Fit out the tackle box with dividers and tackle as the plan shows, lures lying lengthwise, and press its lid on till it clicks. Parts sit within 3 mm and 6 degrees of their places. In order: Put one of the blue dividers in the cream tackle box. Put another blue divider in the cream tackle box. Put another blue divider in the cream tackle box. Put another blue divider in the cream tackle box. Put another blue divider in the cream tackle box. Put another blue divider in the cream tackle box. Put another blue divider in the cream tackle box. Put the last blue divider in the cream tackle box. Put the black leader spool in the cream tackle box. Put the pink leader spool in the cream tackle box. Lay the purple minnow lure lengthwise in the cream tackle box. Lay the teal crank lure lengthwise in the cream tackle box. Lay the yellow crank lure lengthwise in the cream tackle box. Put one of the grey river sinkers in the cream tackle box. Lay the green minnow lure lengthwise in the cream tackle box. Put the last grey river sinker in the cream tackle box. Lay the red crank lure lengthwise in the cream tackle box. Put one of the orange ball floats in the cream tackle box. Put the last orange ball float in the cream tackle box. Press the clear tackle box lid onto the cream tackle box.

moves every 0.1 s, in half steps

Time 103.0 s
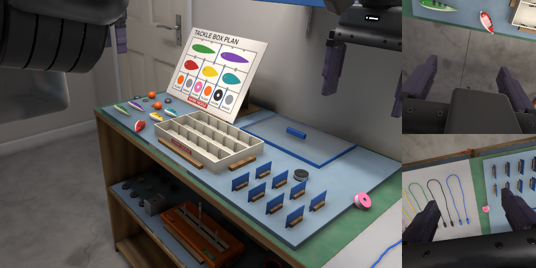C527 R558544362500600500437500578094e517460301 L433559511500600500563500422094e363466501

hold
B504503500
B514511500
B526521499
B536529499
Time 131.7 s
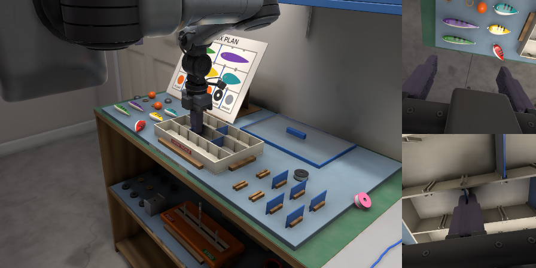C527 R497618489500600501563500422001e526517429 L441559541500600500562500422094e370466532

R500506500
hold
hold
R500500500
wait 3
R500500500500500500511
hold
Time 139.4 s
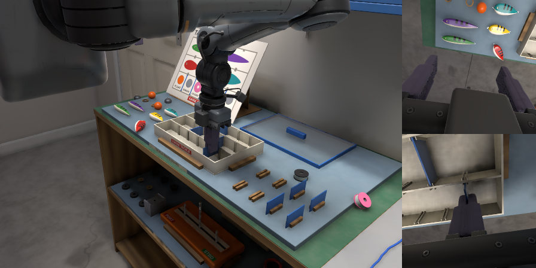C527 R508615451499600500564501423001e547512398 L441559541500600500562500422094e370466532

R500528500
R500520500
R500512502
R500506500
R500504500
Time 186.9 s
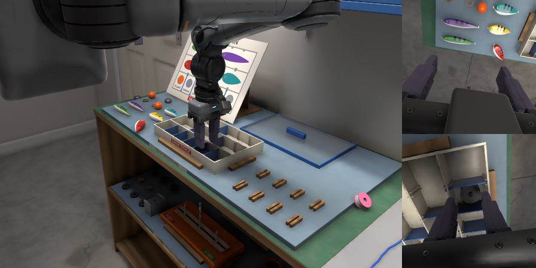C527 R505610455500600501422501437039e546512402 L441559542500600500562500422094e370466532

R551478473508500507500
R572492462510502510517
R582500456513502512500
R586500455513500512500
R588500454512500510500e510498387
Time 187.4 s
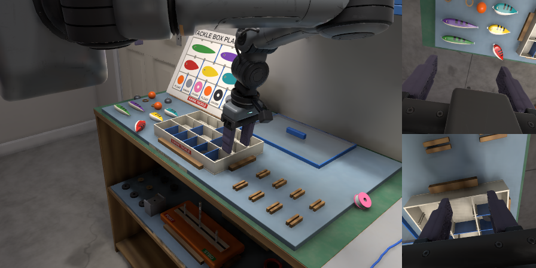C527 R526608444490599512422500437056e553511374 L441559541500600500562500422094e370466532

R590500454512502510500e502496395
R590500454515502511500e495500401
R588500452515502511500
R588498452513500512500
R588500454513500512500
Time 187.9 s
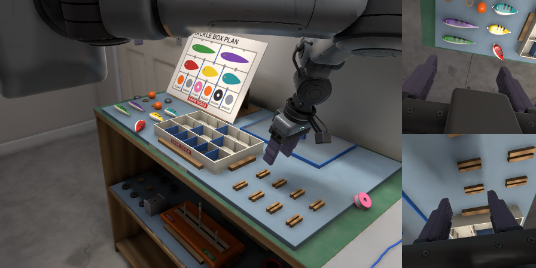C527 R551608430480595525421500438056e551511348 L441559541500600500562500422094e371465533

R588498454514502509500
R588498454514502509500
R588498454513502512500
R588498454513502512500e500496498
R588498454514500509500e502498508
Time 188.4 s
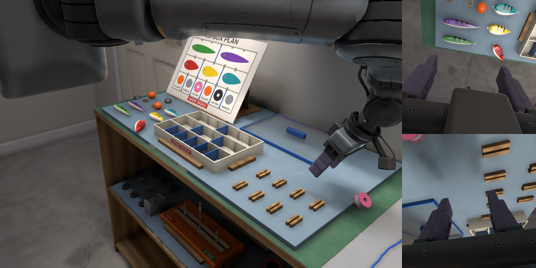C527 R575607417471588537421500439056e549512341 L441559541500600500562500422094e370465533

R590496454514500509500
R588498454512502510500
R587502457512502510500
R574518462510502508500
R555532472510502506500
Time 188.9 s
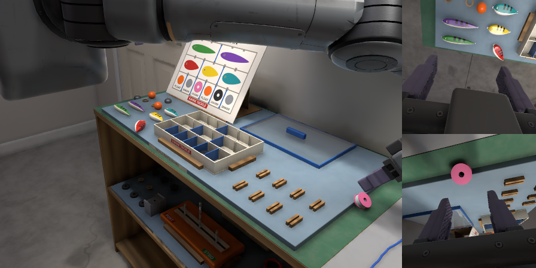C527 R596608406465581547420500440056e552516354 L441559541500600500562500422094e370466532

R531536483
R511534494
R504524499
R500512500
R500506500500500500500
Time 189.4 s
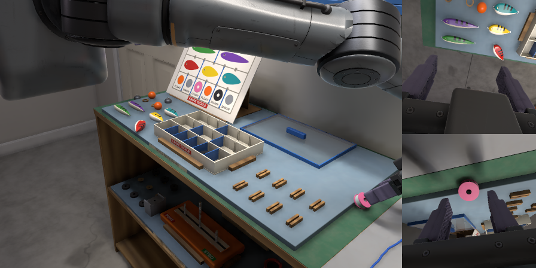C527 R600615404464579549420500440056e552523361 L441559541500600500562500422094e370466532

hold
hold
hold
R500502502500496500500
R499506506500492500500
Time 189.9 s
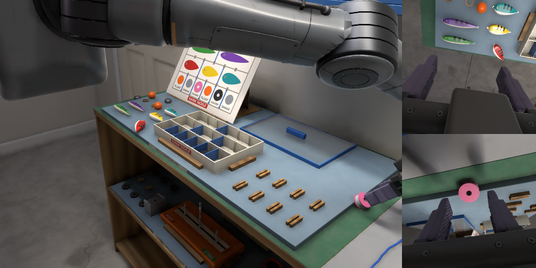C527 R600616404463579549421500439056e552524363 L441559541500600500562500422094e370466532

R493516514500492500500
R487526517
R483530518
R485526516500500500460
R492518510500500500460
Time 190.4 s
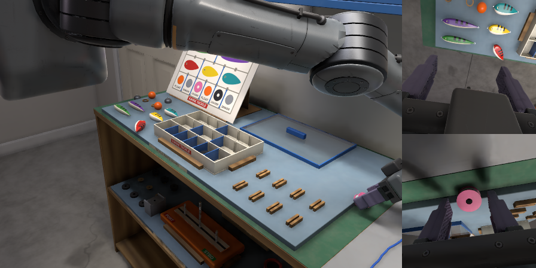C527 R597622409461579547423500436056e551528366 L441559541500600500562500422094e370466532

R497510505500500500460
R498504502
hold
R500500500500500498460
R500500500500500498466
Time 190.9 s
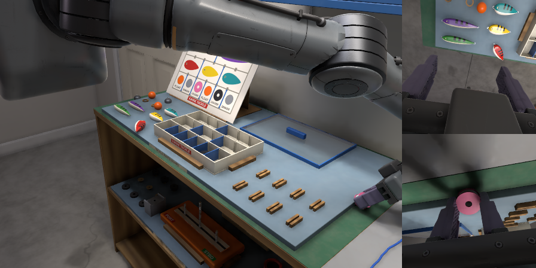C527 R597623409461579547423500436034e551529366 L441559541500600500562500422094e370466532

hold
hold
R500484500
R498468498
R490450490
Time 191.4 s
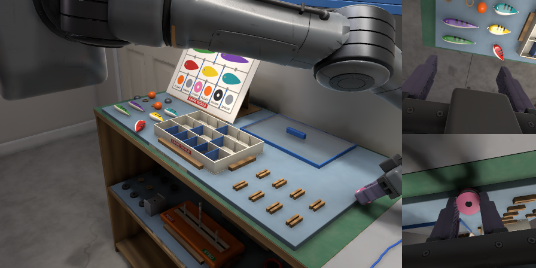C527 R596619409462580547423501436034e551526363 L441559541500600500562500422094e370466532

R475442479
R450442468498500500500
R428450471
R416468500493500497500e476468407
R412488537490500492500e481478441
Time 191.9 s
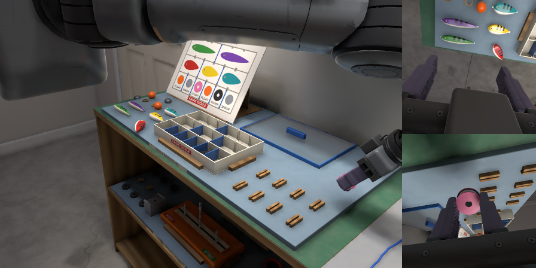C527 R579606405464582544423500437034e548514338 L441559541500600500562500422094e370466532

R411500560488500490500e487494470
R413504564488500490500e496502491
R415504563488500490500e504502507
R416502565488500490500e509500523
R415504563488500490500e514496536
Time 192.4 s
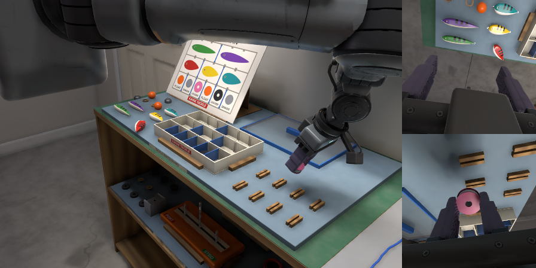C527 R558607422472590535423500437034e547513336 L441559541500600500562500422094e370466532

R413504564488500490500
R415504563488500490500
R415504563488500490500
R415502563490500490500
R415502563488500490500
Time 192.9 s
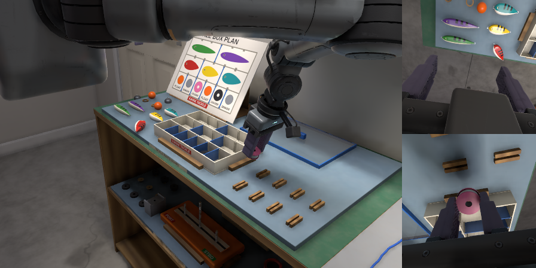C527 R532608441482596523422500437034e552513355 L441559541500600500562500422094e371466532

R415502563488500490500e507496617
R415504563487500488500e497496629
R415504563487500488500e486500634
R413504564488500490500e474504635
R416500565488500490500e461500633
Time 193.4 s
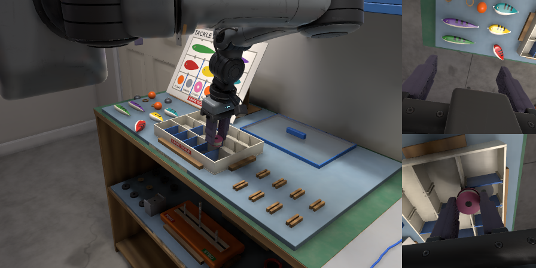C527 R509609459492599511422500437034e550513389 L441559541500600500562500422094e371465533

R417500563488500490500e449502632
R421502560488500490500e439502624
R427502552490500490500
R447500540492500493500
R467500526495500497500e463488549
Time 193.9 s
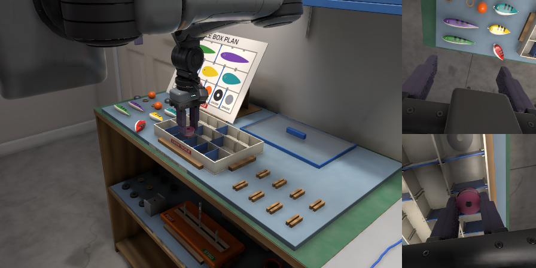C527 R490610473499600501422500437034e535514419 L441559542500600500562500422094e371465533

R483500514498500498500e478478531
R491500508e487480517
hold
hold
hold
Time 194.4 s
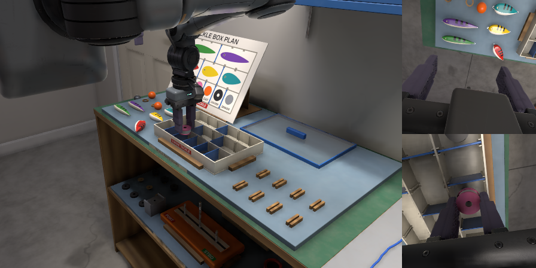C527 R488610475500600500422500437034e531510424 L441559541500600500562500422094e371465533

hold
R500512500 Le497510495
R498524500
R498532498
R500534502
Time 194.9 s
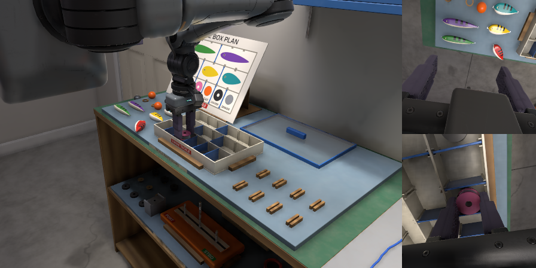C527 R488615475500600500422500437034e531514424 L441559541500600500562500422094e370466532

R500536500
R500532500500500500510
R500522500500500498505
R500512500
hold
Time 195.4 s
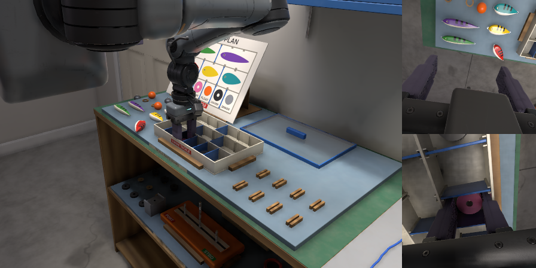C527 R488621475501600500422500437040e530518425 L441559542500600500562500422094e370466532

R500504498
hold
hold
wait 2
R500488500
R500474500
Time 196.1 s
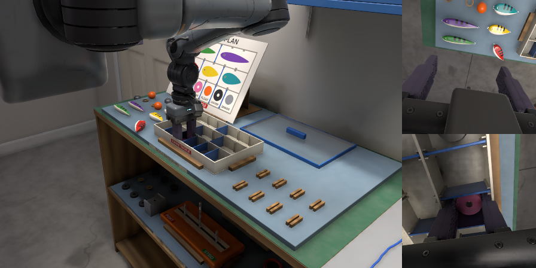C527 R488621475501600500422500437038e530518425 L441559541500600500562500422094e370466532

R498460500
R500454498
R507454492500494502500e514462487
R517460486500488502500
R537476472500476500500
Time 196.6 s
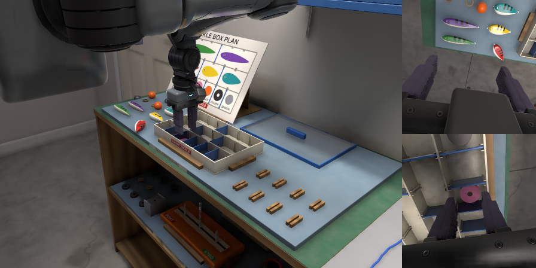C527 R490609473500600500425500434039e533510422 L441559541500600500562500422094e370466532

R554492458500464500540
R568500446498456500540
R576498443500450500540
R575498441500448500540
R577498438500450500536e531472428
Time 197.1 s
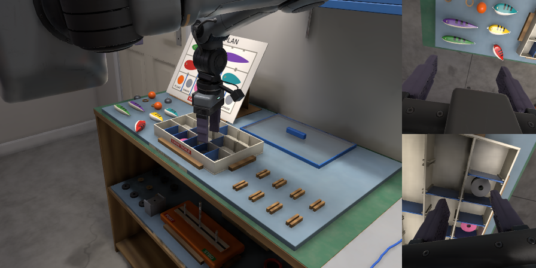C527 R508608459500600500459500409071e544504404 L441559541500600500562500422094e370466532

R577498438500450500500
R577498440500448500500
R575500441498448500500
R575498439498448500500
R575498441500450500500
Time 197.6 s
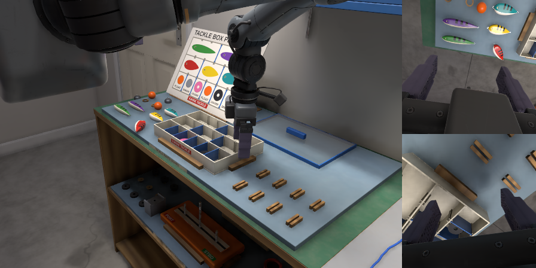C527 R529607442500600500507500400093e550499383 L441559541500600500562500422094e370466532

R577498440500450500500e511500420
R577498440500448498500e508506423
R573498441500450498500e504512423
R565498449500458500500e501512436
R552500458500464500500
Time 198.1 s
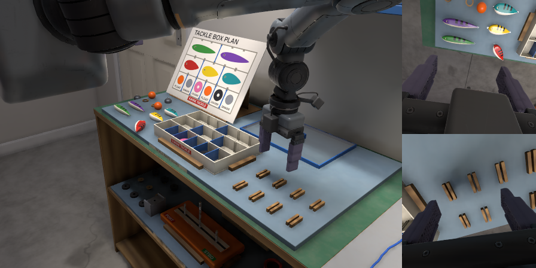C527 R549607426500600500551500414093e552500362 L441559541500600500562500422094e370466532

R535500474500474500500
R521500483500484500500e499510478
R512498491e500516482
R507500494500496500500e500508490
R503500497e500504498
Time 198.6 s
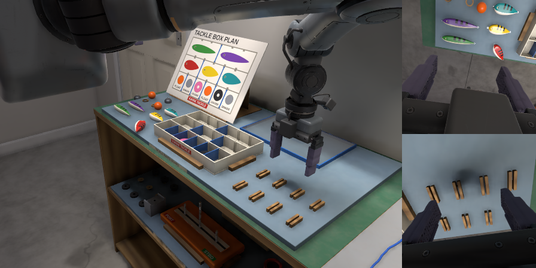C527 R555607421500600500562500422093e551502356 L441559541500600500562500422094e370466532

hold
hold
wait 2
L497500503
L493500508
L489498515502500498500
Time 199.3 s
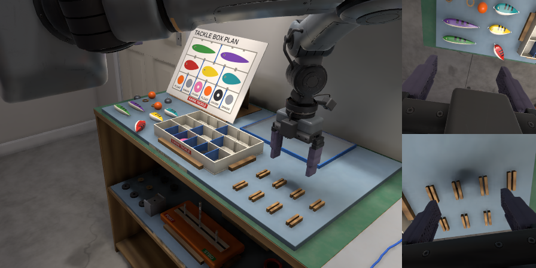C527 R555607421500600500563500422093e551502356 L440559542500600500562500422094e370467532

L483498518e478502494
L476500522502500498500e476502493
L473500526503502497500e470506492
L469500529503502497500e466512493
L466502530503502497500e461514492
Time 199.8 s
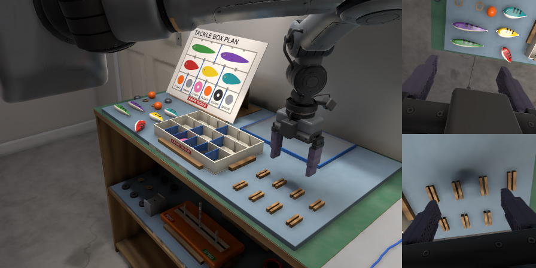C527 R555607421500600500563500422093e551503356 L434559549503600502561500421094e362469531

L462506531503502495500e459518490
L460508531503504495500e457522491
L459512529501506496500e458526493
L458518525501508494500e458532493
L460524521501510494500e459536492
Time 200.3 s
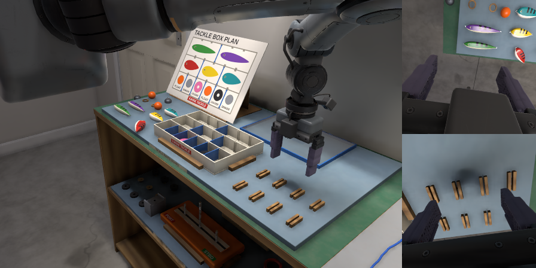C527 R555606421500600501563500422093e551502356 L423562557508600503558498418094e350475528

L461530517499512496500e460542494
L466536513499512496500e465546497
L473540508499516494500e469550499
L480544502497520495500e471554500
L487548499497522495500e482554504
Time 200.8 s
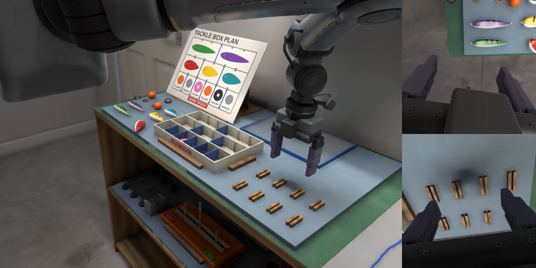C527 R555607421500600500563500422093e551502356 L414572560514599500545493411094e340489528

L497550495499524494500e489558506
L504552489499528496500e494558510
L511552485499532496500e505556513
L519550484499534496500e510558516
L525548482499536496500e514550517
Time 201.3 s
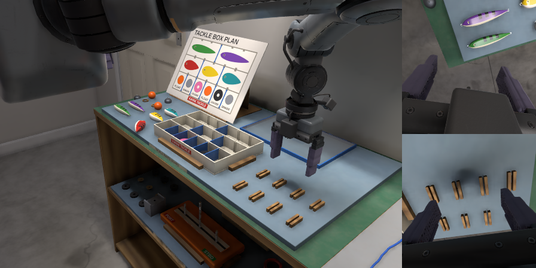C527 R555606421500600500563500422093e551502356 L416586557518598493518490402094e339505530

L529544483500538498500e523542522
L529540482502538500500e527538523
L533536483504540499500e527536521
Re498500500 L534532485504542499500e533530521
Re498500500 L532526487504540501500e538520523
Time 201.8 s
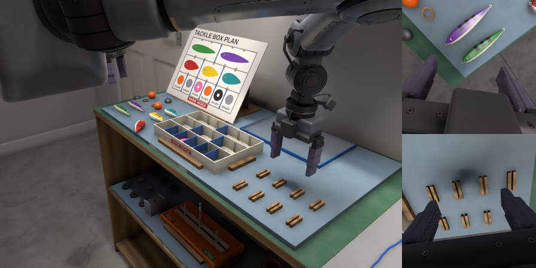C527 R555606421500600500563500422093e552502356 L424597552515598488479492403094e347515536

L531520493507538503500e535514521
L527518494509538502500e535508521
L523514495509538504500e537506519
L522508499509536504500e537500519
L519508504507532505500e532494516
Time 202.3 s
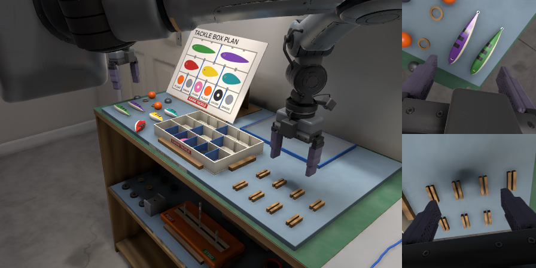C527 R555606421500600500563500422093e552502356 L432601551508599491445497416094e357517541

L513504505507528505500e530490514
L511502506508526507500e527492511
L510500508508524507500e524492509
L508500509507520505500e520492508
L506498507507516503500e516492507
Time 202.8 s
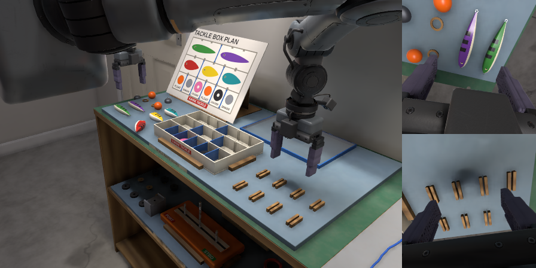C527 R555607421500600500563500422093e551503356 L435602553502600497427500432094e364515544

L503498505505512503500
L503500503503510503500
L502500502502506502500
L500500502
hold
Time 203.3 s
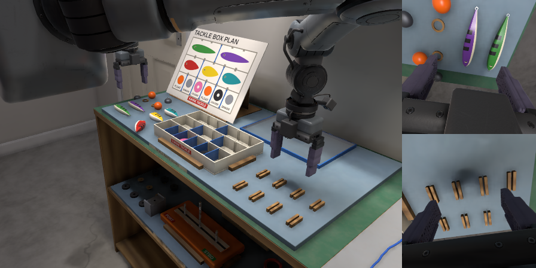C527 R555607421500600500563500422093e552503356 L436602554500600500422500438094e366514545

hold
hold
L500512500500500500460
L500526498500500500460
L500542498500500500460
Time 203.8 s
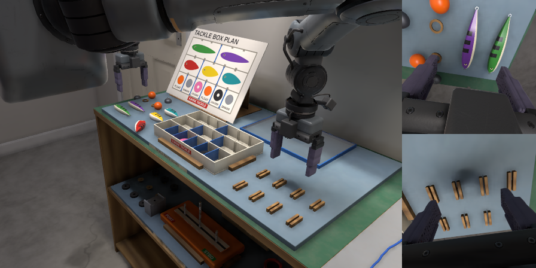C527 R555607421500600500563500422093e552503356 L436605554500600500422500438094e367515545

L500552500
L500546500500500500462
L498530500
L500516500
L500508500
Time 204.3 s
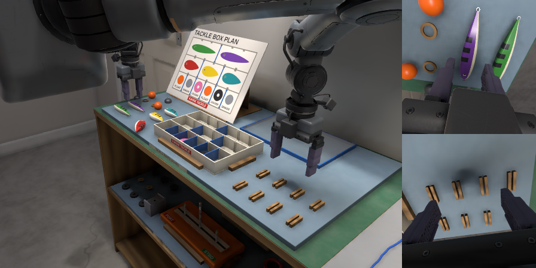C527 R555607421500600500563500422093e552503356 L436615553500600500422500438044e369518545

L500504500
hold
hold
hold
L500512502
L500524502
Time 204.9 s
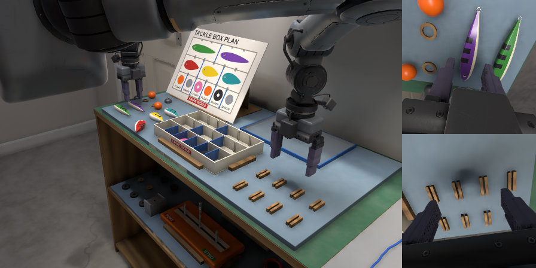C527 R555607421500600500563500422093e552503356 L436616554500600500422500437044e369519545

L500530500e509502502
L500528500500500500460
L500518502500500500460
L500512500500500500460
hold
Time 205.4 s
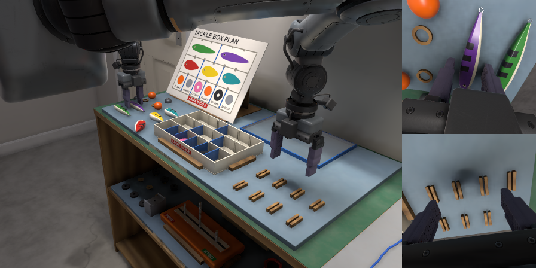C527 R555607421500600500563500422093e552503356 L436622554500600500422500437044e371520546

hold
hold
hold
hold
L500500500500500500460
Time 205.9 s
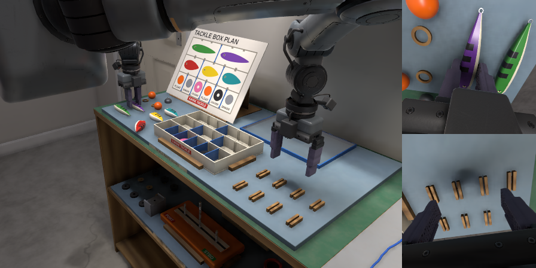C527 R555607421500600500563500422093e552503356 L436622554500600500422500437025e371520546

L500500500500500500473
hold
hold
L500486500
L500470500
L504446499
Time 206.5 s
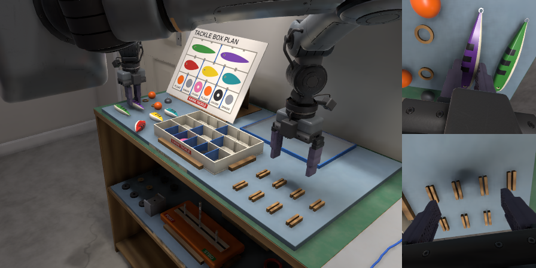C527 R555607421500600500563500422093e552503356 L436619554500600500422500437024e370519546

L510434492
L535446472
L559470450
L575488439e573496515
L580498436e589490514
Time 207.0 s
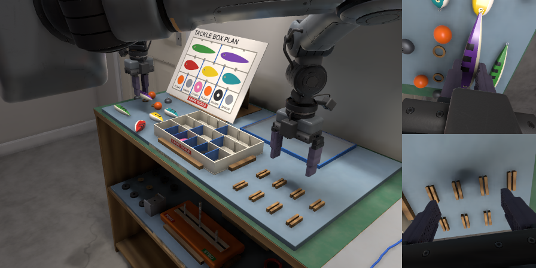C527 R555607421500600500563500422093e552503356 L445608546500600500422500437024e378516548

L582502433e596480510
L580504434e597480504
L578502434e596492498
L580500434e596498491
L582502433e599488483
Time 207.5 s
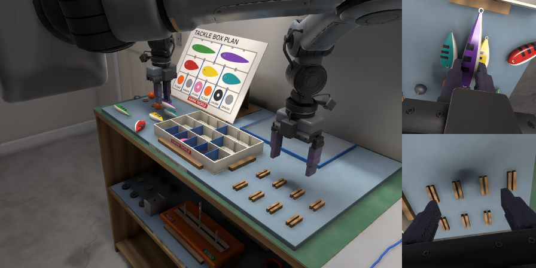C527 R555606421500600500563500422093e551503356 L469608526500600500422500437024e405513547

L580502436e597488477
L580502436e595498473
L582502433e593504466
L580502434
L580502434
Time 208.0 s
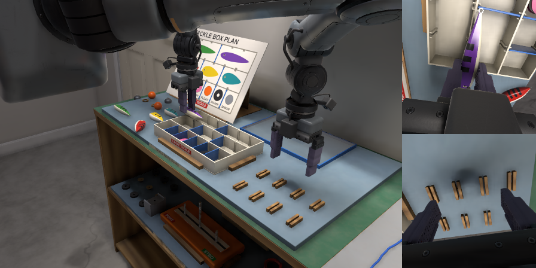C527 R555606421500600500563500422093e552503356 L491609507500600500422500437024e432512538

Re500502500 L580502434e588490444
L580502434e587482438
L582500435
L580502434
L573502439
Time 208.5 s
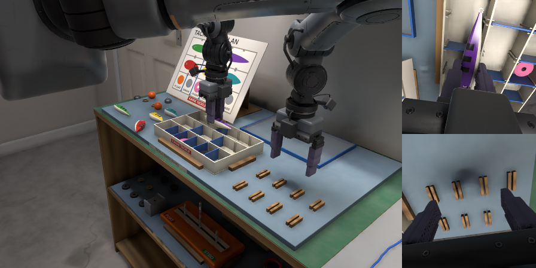C527 R555607421500600500563500422093e552502356 L514610489499600500422499437024e454512520

L566502447
L549502461
L531500473
L517500486
L509500494
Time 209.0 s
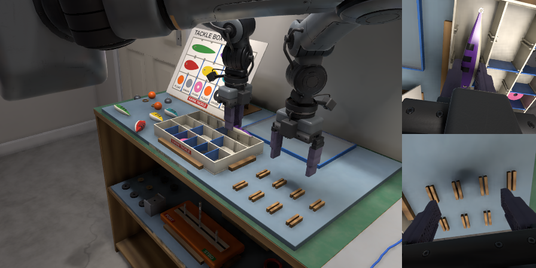C527 R555607421500600500563500422093e552502356 L525610479500600500422500437024e464514508

L503500497
hold
hold
L502510500
L502522498
